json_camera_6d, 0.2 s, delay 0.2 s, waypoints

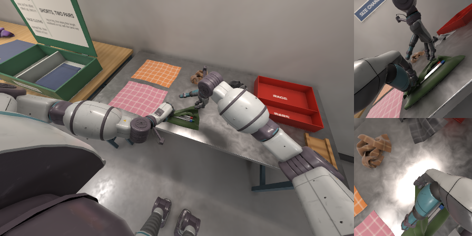R 80 -107 782, -68 11 72, 72 29 63, 119, tips 21 -14 152, 30 130 154, 5 129 155. L -46 -21 735, 15 8 99, -49 87 1, 0, tips 21 -56 150, 32 -64 153, 6 -65 153. Base. Head 24 57. Camera 671, 0 -54 -84
{"right": {"position": [0.080, -0.107, 0.782], "rotation": [0.137, -0.951, 0.278, 0.721, 0.288, 0.631], "gripper": 0.119, "thumb": [0.021, -0.014, 0.152], "index": [0.030, 0.130, 0.154], "middle": [0.005, 0.129, 0.155]}, "left": {"position": [-0.046, -0.021, 0.735], "rotation": [0.856, 0.489, -0.169, -0.495, 0.869, 0.006], "gripper": 0.000, "thumb": [0.021, -0.056, 0.150], "index": [0.032, -0.064, 0.153], "middle": [0.006, -0.065, 0.153]}, "base": [0.000, 0.000, 0.000], "head": [0.421, 1.001]}

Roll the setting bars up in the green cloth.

{"right": {"position": [0.086, -0.109, 0.783], "rotation": [0.143, -0.950, 0.277, 0.721, 0.292, 0.628], "gripper": 0.119, "thumb": [0.021, -0.013, 0.152], "index": [0.030, 0.129, 0.154], "middle": [0.006, 0.135, 0.154]}, "left": {"position": [-0.046, -0.021, 0.735], "rotation": [0.856, 0.487, -0.174, -0.495, 0.869, -0.002], "gripper": 0.000, "thumb": [0.025, -0.078, 0.140], "index": [0.029, -0.049, 0.145], "middle": [0.007, -0.058, 0.150]}, "base": [0.000, 0.000, 0.000], "head": [0.420, 1.001]}
